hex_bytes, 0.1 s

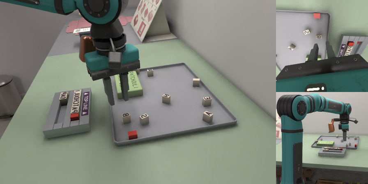R -70 274 426, -1 100 1, -90 0 -43, 26. Camera 349, -4 52 85, 100 8 0

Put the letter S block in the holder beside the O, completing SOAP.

88678E8477FE80B7BDC39
